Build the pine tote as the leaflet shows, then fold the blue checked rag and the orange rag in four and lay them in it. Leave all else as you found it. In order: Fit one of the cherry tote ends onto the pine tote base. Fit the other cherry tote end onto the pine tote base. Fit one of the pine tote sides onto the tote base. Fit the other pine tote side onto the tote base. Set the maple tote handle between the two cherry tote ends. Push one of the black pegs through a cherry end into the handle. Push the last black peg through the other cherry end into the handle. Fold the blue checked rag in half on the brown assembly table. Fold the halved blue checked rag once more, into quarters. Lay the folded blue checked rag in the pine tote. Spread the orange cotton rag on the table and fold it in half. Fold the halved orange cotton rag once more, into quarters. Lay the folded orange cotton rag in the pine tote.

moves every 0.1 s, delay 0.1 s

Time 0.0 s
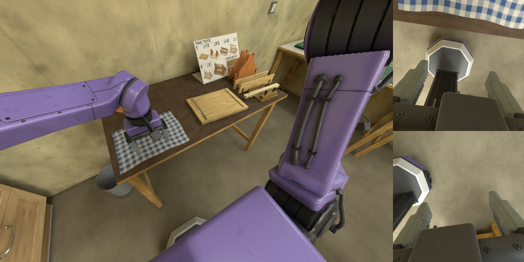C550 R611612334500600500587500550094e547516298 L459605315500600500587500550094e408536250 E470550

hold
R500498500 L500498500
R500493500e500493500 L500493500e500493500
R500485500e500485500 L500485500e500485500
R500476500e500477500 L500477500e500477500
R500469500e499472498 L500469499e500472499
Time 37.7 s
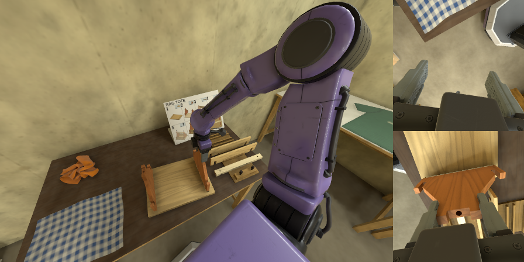C544 R504638344500600500467500594060e544518306 L377616222500600500598500480094e396584144 E462544

R502509497503500501500
R502508497502500501500
R502507496
R501505497500500500500
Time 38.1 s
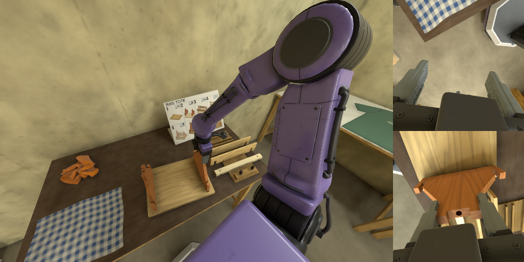C544 R505640343499600504467496594060e542518306 L377616222500600500598500480094e396584144 E462544

R501504498499500500500
R500504500498500499500
R499504502497500499500
R499504504
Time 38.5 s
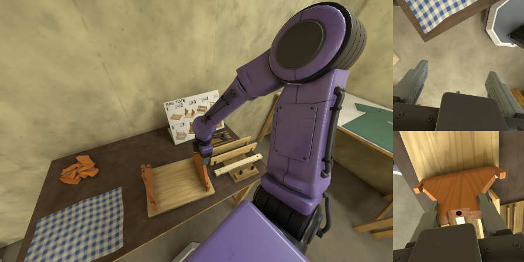C544 R505642343499600503467497594060e541519307 L377616222500600500598500480094e396584144 E462544

R499506504497500499500
R499506503
hold
R500504500500500500500
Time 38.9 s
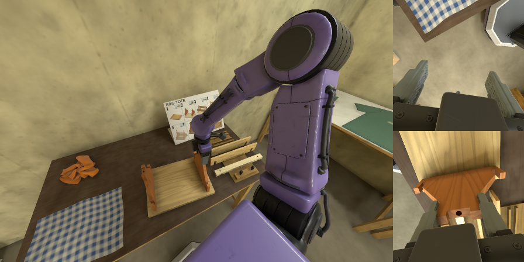C544 R504643344500600500467500594060e541521310 L377616222500600500598500480094e396584144 E462544

hold
hold
hold
R501502500500500500534
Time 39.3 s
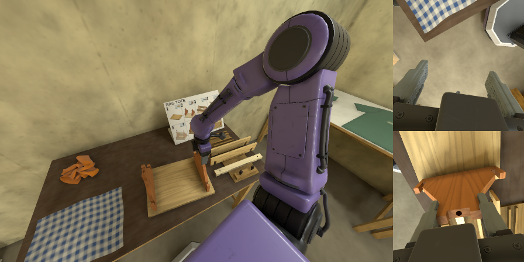C544 R504643344500600500467500594060e541521310 L377616222500600500598500480094e396584144 E462544

R500500500
R500499501
R500496500
R500491500
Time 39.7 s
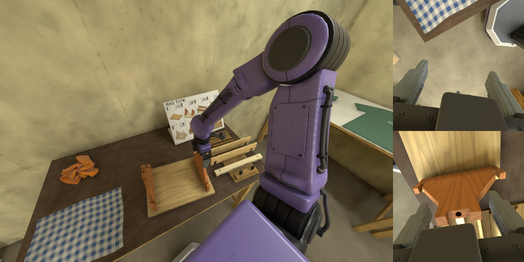C544 R504643344500600500467500594094e541521310 L377616222500600500598500480094e396584144 E462544

R501483500
R504473502
R510468506500500500460
R524482513500500500460
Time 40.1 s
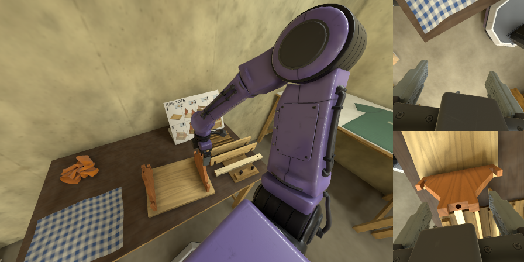C544 R505636344500600500467500594086e545518306 L377616222500600500598500480094e396584144 E462544

R539502522500499500460
R551520528500499500485
R556528532
R557531533500499500500
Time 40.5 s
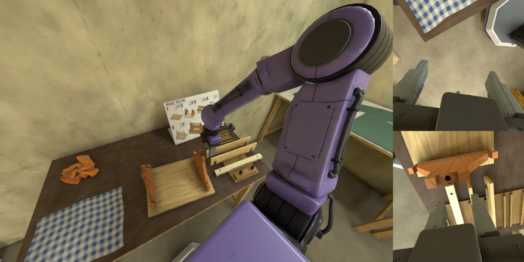C544 R518638352500600500466500594041e554521309 L377616222500600500598500480094e396584144 E462544

R557531532
R557530532
R558530531500499499500
R558531532
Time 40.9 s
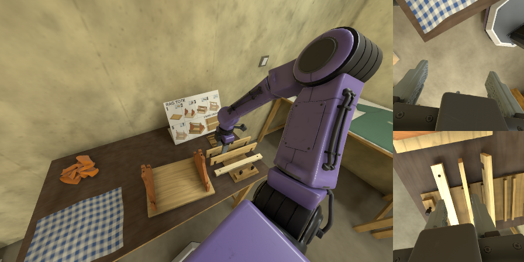C544 R536648362499600500465500594041e562528316 L377616222500600500598500480094e396584144 E462544

R558531532
R553529530501499500500
R547526526501499500500
R533523518
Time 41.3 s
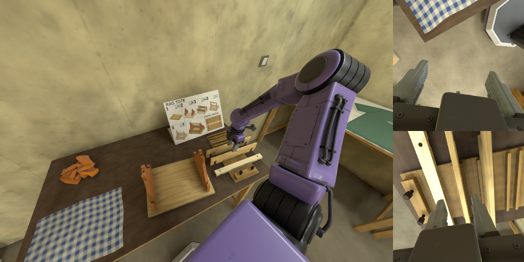C544 R552657371499600499464501593041e571537322 L377616222500600500598500480094e396584144 E462544

R521521511
R509515505
hold
hold
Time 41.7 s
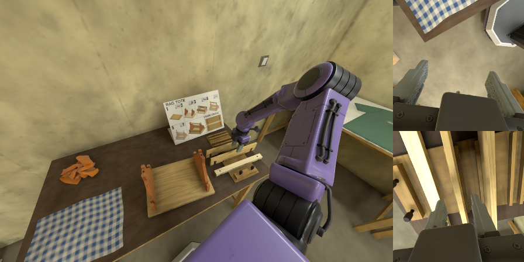C544 R558663374500600499464500593041e574542324 L377616222500600500598500480094e396584144 E462544

R500500500
hold
hold
R499505500500499500500
R498511499
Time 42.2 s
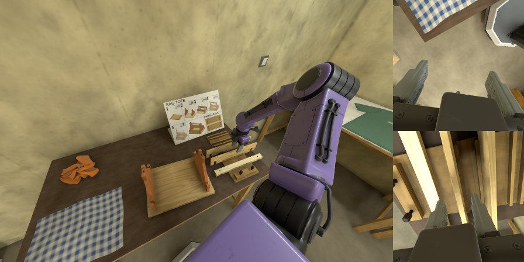C544 R558663374500600500464500593041e573542325 L377616222500600500598500480094e396584144 E462544

R498520499
R499527499
R500531499
R500531500
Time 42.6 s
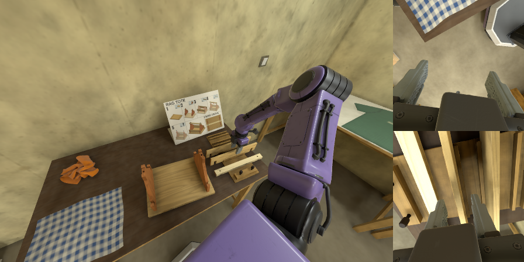C544 R557669374500600500463500593041e573547328 L377616222500600500598500480094e396584144 E462544

R500527500
R500521500
R500513500
hold
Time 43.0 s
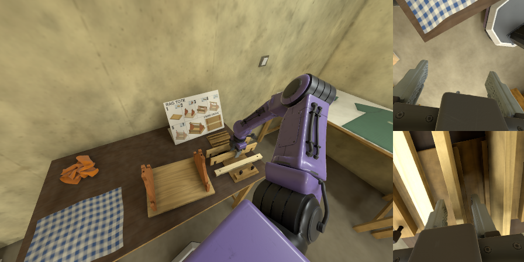C544 R557677374500600499463500593041e572552331 L377616222500600500598500480094e396584144 E462544

hold
R500500500500499500460
hold
hold
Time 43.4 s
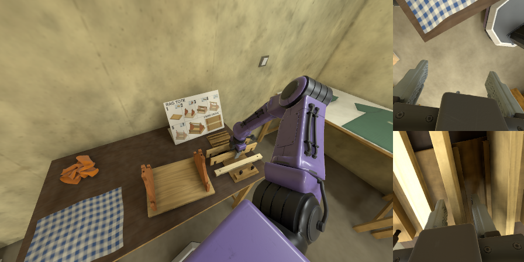C544 R557678374500600500463500593023e572552332 L377616222500600500598500480094e396584144 E462544

hold
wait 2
R500492500
R500482501
R499468507500501500500
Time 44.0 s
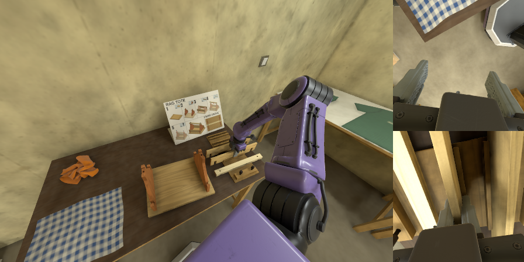C544 R557677374500600500462500593014e572552331 L377616222500600500598500480094e396584144 E462544

R498456514500502500500
R497446524500503500500
R494441531500503500500
R481443529500503500500
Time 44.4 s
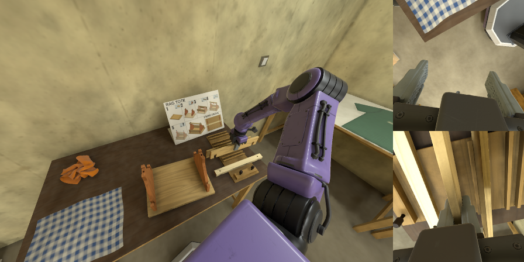C544 R557662380500600500464500593014e573544327 L377616222500600500598500480094e396584144 E462544

R466449522500503500500
R450464506
R438478491
R431491480
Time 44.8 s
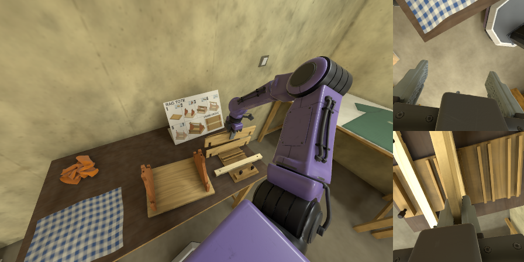C544 R546649385500600500467500594014e568539325 L377616222500600500598500480094e395584144 E462544

R429497475
R429499473
R430500472
R430500472
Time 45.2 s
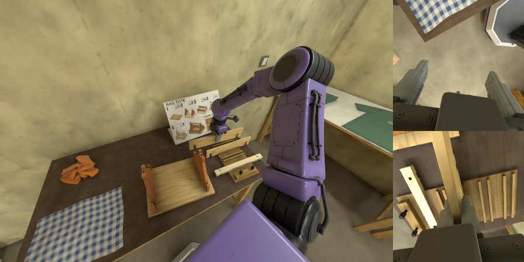C544 R524648377500600500467500594014e556535325 L377616222500600500598500480094e396584144 E462544

R430500472
R429500472
R429500473
R429500473
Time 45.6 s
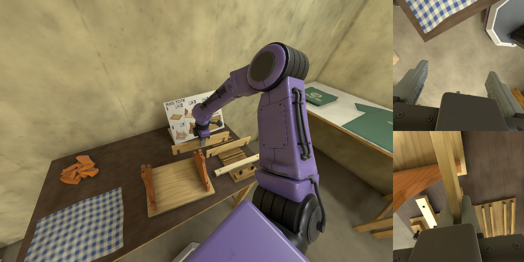C544 R500648368500600500467500594014e538532324 L377616222500600500598500480094e396584144 E462544

R429499473
R430500473
R432501474
R440510477
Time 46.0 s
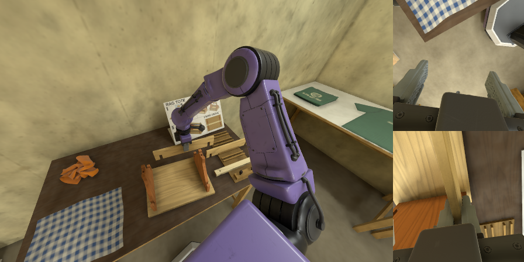C544 R480648360500600500467500594014e527533322 L377616222500600500598500480094e396584144 E462544

R452519482
R470525488
R484525494
R494517498
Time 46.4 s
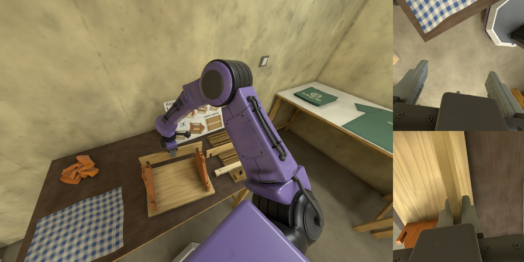C544 R466654354500600500467500594014e513539321 L377616222500600500598500480094e396584144 E462544

hold
hold
hold
hold
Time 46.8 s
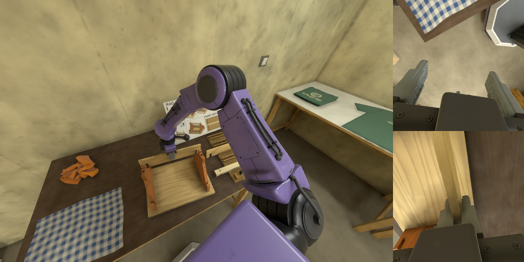C544 R465657354500600500467500594014e512540321 L377616222500600500598500480094e396584144 E462544

hold
R501506500499500500500
R501513500
R501521500
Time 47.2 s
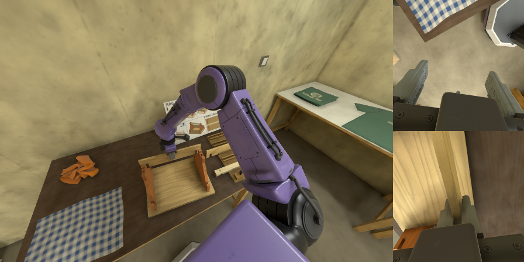C544 R465657354500600499467501594014e512540321 L377616222500600500598500480094e396584144 E462544

R500524501
R500524501
R500521501
R500516500
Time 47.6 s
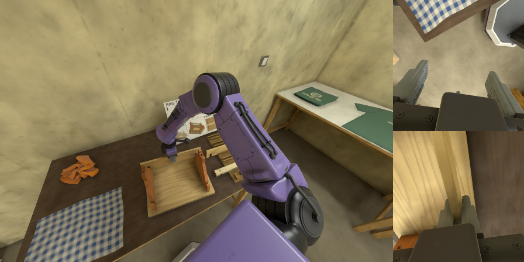C544 R465666354500600499467501594014e509546324 L377616222500600500598500480094e396584144 E462544

R500511500
R501506498
R502503497
R502502497
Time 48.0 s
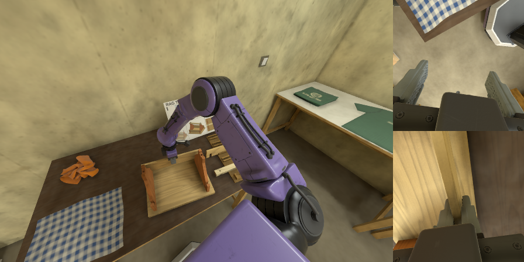C544 R465668354500600499467501594014e508548325 L377616222500600500598500480094e396584144 E462544

hold
hold
R501501499
R500501500
R500502501
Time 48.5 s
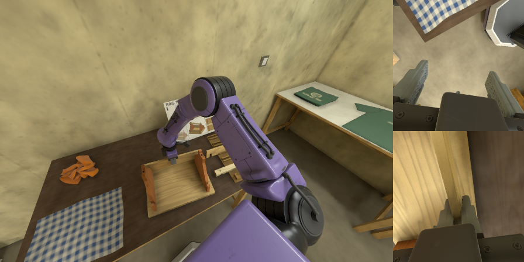C544 R465669354500600499467501594014e508548324 L377616222500600500598500480094e396584144 E462544

R500503501
R501503500
R501503499
hold
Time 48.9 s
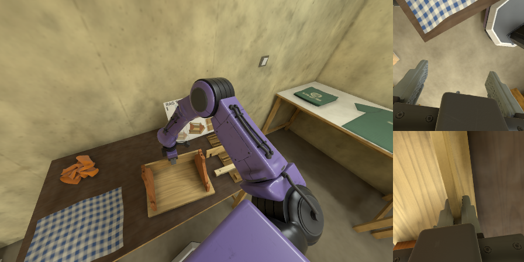C544 R465670354500600499467501594014e508549325 L377616222500600500598500480094e396584144 E462544

hold
hold
R501505500
R501510500
R501515500
